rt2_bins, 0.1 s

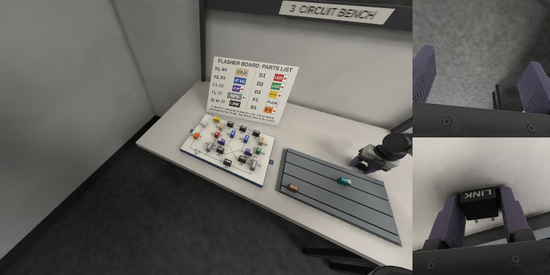R 190 -771 -4, 0 0 -100, -92 -39 0, 42. L 526 452 263, 0 0 -100, 64 -77 0, 94. Base. Head -25 52. Camera 228 -32 554, 56 -26 -79, -42 -91 0

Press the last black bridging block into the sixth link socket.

0 128 128 136 128 128 128 141 128 128 128 128 128 128 0 128 128 128 128 128
